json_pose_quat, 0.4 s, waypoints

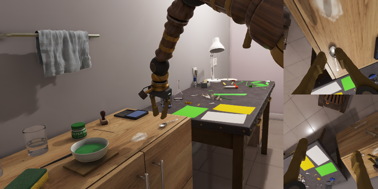R 430 33 330, 0 0 -100, 0 100 0, 100. L 569 377 74, 24 0 -97, 73 66 18, 21. Camera -241 549 340, 97 -12 -21, -14 -99 -7
{"right": {"position": [0.430, 0.033, 0.330], "rotation": [0.000, -0.001, 1.000, -0.001], "gripper": 0.100}, "left": {"position": [0.569, 0.377, 0.074], "rotation": [0.111, 0.410, 0.904, 0.048], "gripper": 0.021}}

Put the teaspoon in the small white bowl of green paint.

{"left": {"position": [0.627, 0.328, 0.070], "rotation": [0.112, 0.426, 0.898, -0.009]}}
